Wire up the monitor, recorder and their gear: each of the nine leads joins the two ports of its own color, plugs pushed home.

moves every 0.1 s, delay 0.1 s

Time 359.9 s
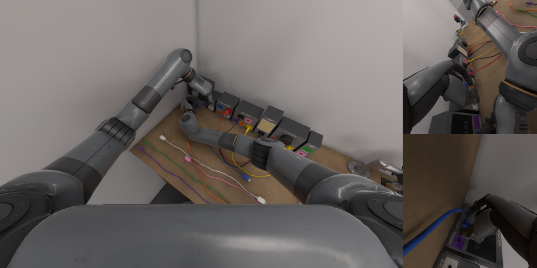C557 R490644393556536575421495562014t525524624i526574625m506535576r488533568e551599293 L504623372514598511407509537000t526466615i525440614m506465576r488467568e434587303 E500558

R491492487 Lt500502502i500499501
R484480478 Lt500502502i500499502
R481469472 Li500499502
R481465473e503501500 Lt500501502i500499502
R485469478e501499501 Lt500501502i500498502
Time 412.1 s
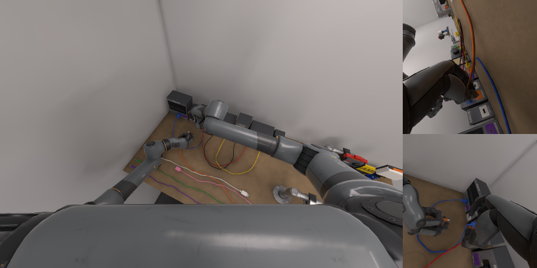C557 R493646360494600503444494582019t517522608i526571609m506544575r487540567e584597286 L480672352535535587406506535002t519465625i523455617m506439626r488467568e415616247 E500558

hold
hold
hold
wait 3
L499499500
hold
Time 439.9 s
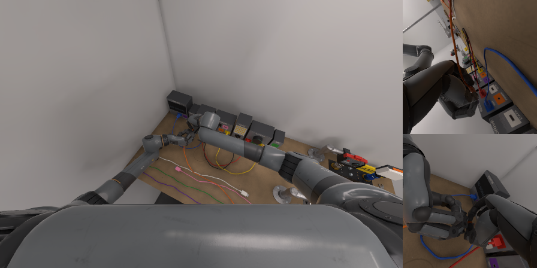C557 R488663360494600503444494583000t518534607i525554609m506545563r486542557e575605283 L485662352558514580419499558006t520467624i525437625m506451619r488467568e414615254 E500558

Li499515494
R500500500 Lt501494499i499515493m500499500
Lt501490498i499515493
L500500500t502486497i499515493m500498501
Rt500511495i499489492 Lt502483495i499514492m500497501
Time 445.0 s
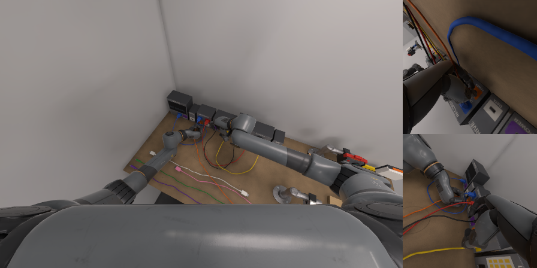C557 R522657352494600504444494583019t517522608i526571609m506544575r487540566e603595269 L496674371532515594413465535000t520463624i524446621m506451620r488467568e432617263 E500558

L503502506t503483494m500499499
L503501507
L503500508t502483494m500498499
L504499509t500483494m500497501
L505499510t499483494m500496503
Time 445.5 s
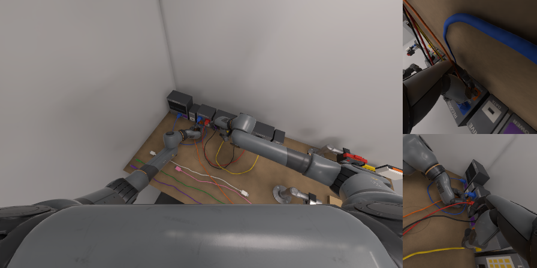C557 R522657352494600504444494583019t517522608i526571609m506544575r487540566e603595269 L497675373532515594413465535000t521463624i524447620m506452618r488467568e434617265 E500558

L505498511t497482494m500494505
L505498512
L506499513
L507499514t502483494m500498503
R502502503 Lt501482494m500497504
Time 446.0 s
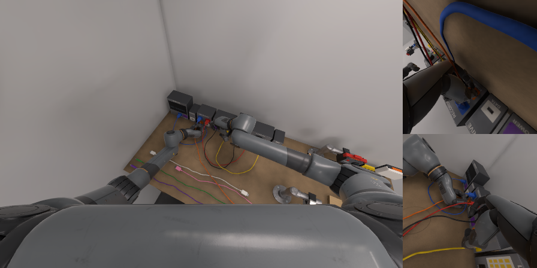C557 R522656352494600504444494583019t517522608i526571609m506544575r487540566e604595270 L498675375532515594413465535000t521463624i524447619m506452617r488467568e435617268 E500558

hold
L503498508t499482494m500495505
R500501502 L500498505t497482494m500493505
L500499503t496482493i499510495m500492506
L500499501
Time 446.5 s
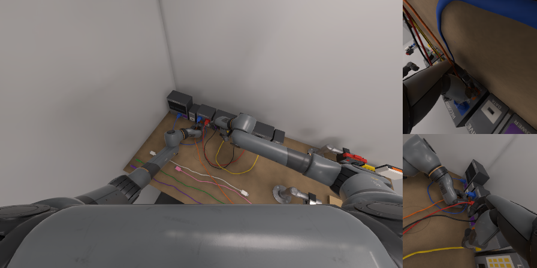C557 R522656352494600504444494583019t517522608i526571609m506544575r487540566e603595269 L498675375532515594413465535000t521463624i524447620m506453619r488467567e435617267 E500558

L500499499
L499500498
L499500497
L499501497
hold
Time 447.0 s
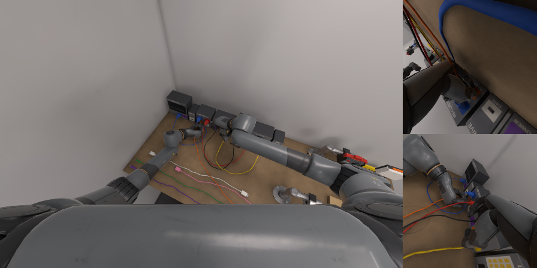C557 R522657351494600504444494583019t517522608i526571609m506544575r487540566e603595268 L497675373532514594413465535000t520462624i524445620m506451621r488467567e434617265 E500558

R499500499
Lt502488496i499508497m500497501
Lt502516500i501493500m500500497
R501499500 Lt504514499m500499497
Lt504513498i501493499m500500497
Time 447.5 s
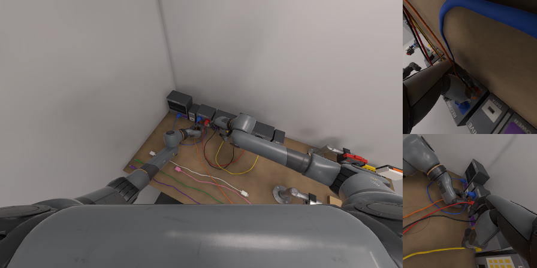C557 R522657351494600504444494583019t517522608i526571609m506544575r487540566e603595268 L497675373532514594413465535000t521463624i524444621m506450620r488467567e434617265 E500558

Lt500509499i501492499m500501498
L500500500t497502501i501490501m500502500
R500500500 Lt496498501i500493501m500502502
Li500497501m500504501
Lm500503502
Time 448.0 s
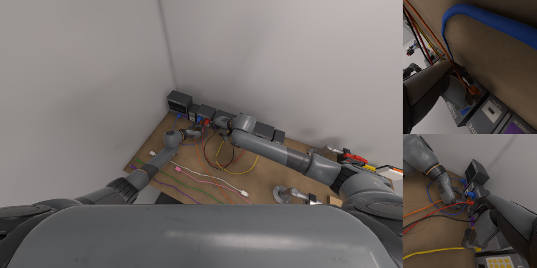C557 R522657352494600504444494583019t517522608i526571609m506544575r487540566e603595268 L497675373532515594413465535019t521477624i526431621m506452618r488467568e433617265 E500558

Lm500501502
Lm500498502
Lm500495501
Lm500493500
Lm500492500
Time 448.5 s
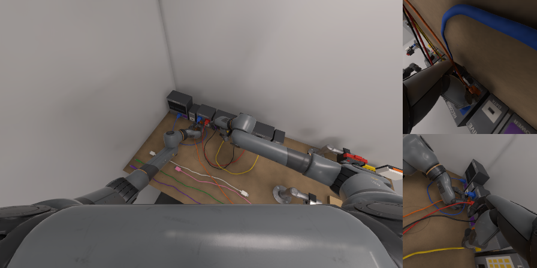C557 R522657352494600504444494583019t517522608i526571609m506544575r487540566e603595269 L497675373532515594413465535016t520474624i526431621m506453621r488467568e433617265 E500558

Lm500493499
Lm500498499
Rt500504500i500496500 L499499498i500501501m500504499
R499498497t500505500i500495500 L496495491i500503502m500506500
R497495494t500503500i500498500 L492488483i500504501
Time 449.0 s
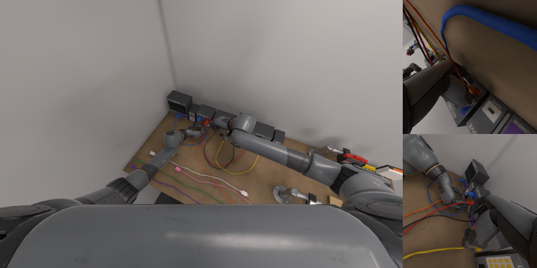C557 R522657352494600504444494583018t517522608i526570609m506544575r487540566e603595268 L497675372532515594413465535019t520474624i526431621m506446619r488467568e433617264 E500558

R495490490t500503499i500498499 L488476472i500502501
R493486485t500500499i500499500 L484465464500500499500i500500502
R491482480i500498499 L482458459499498495500
R489480478t500498501i500500501 L479458456498494491500i500499501
R490480479t500501500i500499500 L476466453497490485500
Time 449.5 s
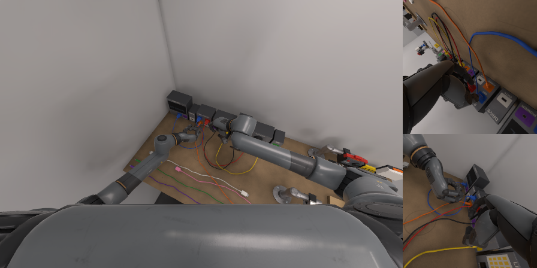C557 R519651345494600504444494583012t517526607i526566608m506544575r487540566e605595266 L489660357530516594412468534016t520474624i525433624m506450620r488467568e413615249 E500558

R492483481t501506499i500495499m500500498r500500498 L473477452496488482500i500499500
R494487486t500501500i500500501m500500501r500500501 L474489457497488483500
R496491491i500501501m500500501r500500501e502497501 L479497466498490487500
R498495495m500500501 L487501481499494492500
L494502494499497496500
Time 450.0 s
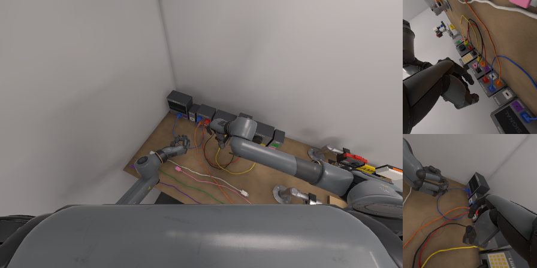C557 R515642337494600504444494583010t518528607i526564609m506544575r487540567e607594264 L475649334516516597402495517016t520474624i525432624m506451620r488467568e414612215 E500558

R499500501 L498502499
hold
hold
hold
B500500498
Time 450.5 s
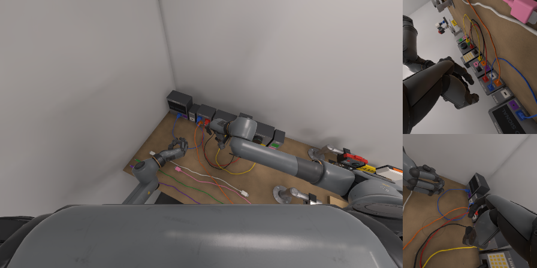C557 R515642336494600504444494583011t517527608i526565609m506544575r487540567e607594264 L473649332514516598401499514016t520474624i525432624m506451620r488467568e416612211 E500558

L500500501 B498500489
B494500474
R501500499 B491500457
L502499498 B489501444
R502499498 B487501435
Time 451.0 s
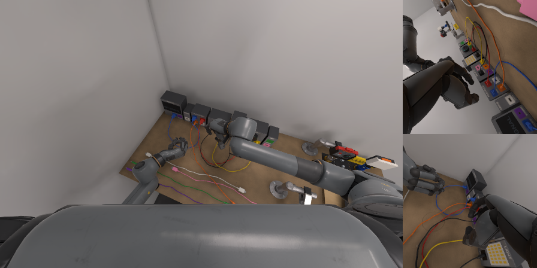C558 R515642336495600503444494583012t517527608i526565609m506544575r487540567e607594263 L474650332514517598401499514016t520474624i525432624m506451620r488467568e416612211 E500558

B486501431
R500500500 B486501431
B486501434
B488501442
B490501452
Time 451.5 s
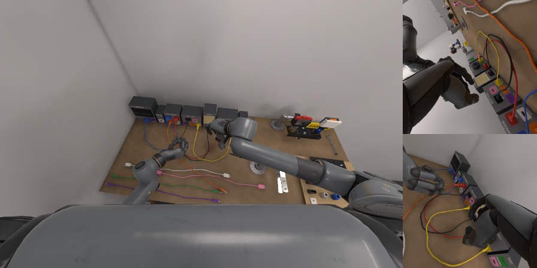C557 R515642336494600504444494583012t517527608i526565609m506544575r487540567e607594264 L474649332514516598401499514016t520474624i525432624m506451620r488467568e416612212 E500558

B493500467
L499500501 B496500483
R498500501 B498500491
L498501501 B497500483
L499500500 B494500470
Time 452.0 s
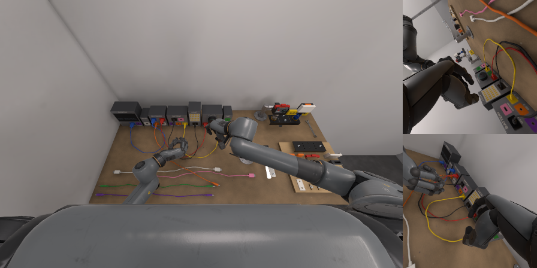C557 R515641336494600504444494583012t517527608i526565609m506544575r487540567e607594264 L474649332514516598401499514016t520474624i525432624m506451620r488467568e416612212 E500558

B493500465
B496500477
hold
hold
hold
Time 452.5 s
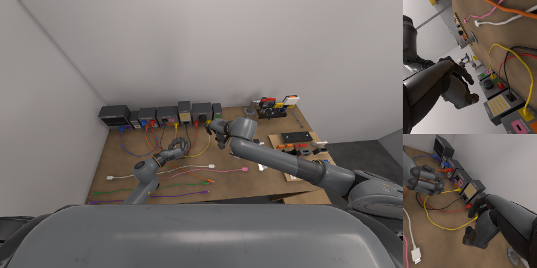C557 R514641336494600504444493583012t517527608i526565609m506544575r487540567e606594265 L473649333514516598401498514016t520474624i525432624m506451620r488467568e415612213 E500558

hold
hold
hold
hold
hold
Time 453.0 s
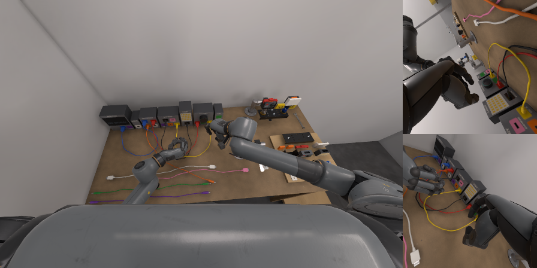C557 R515641336494600504444494583012t517527608i526565609m506544575r487540567e606594264 L473649332514516598401499514016t520474624i525432624m506451620r488467568e416612212 E500558

hold
R500500499
R500501495500504500500
R500504491500508500500
R500508483500515500500
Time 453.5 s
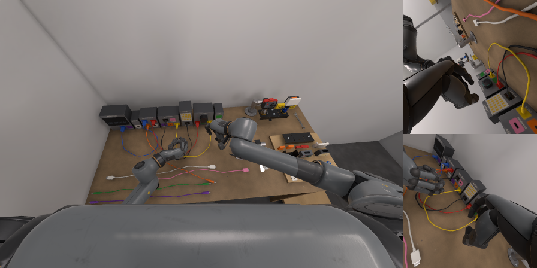C557 R515642335494600504446494584012t517527608i526565609m506544575r487540567e606595263 L473649332514516598401499514016t520474624i525432624m506451620r488467568e416612212 E500558

R500510477500521500500
R499511472500525500500
R499512470500527500500
R500513469500528499500e476523469
R500514469500529499500e474521470
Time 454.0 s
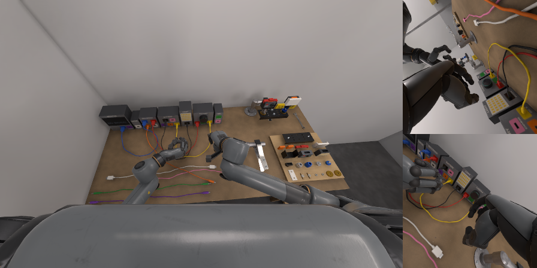C557 R515647323496600505482494598012t517527608i526565609m506544575r487540567e598607248 L473649332514516598401499514016t520474624i525432624m506451620r488467568e416612212 E500558

R499514469500529500500e472518471
R499514469500528500500
R500514469500528499500
R500515469499528499500
R500515469499528499500
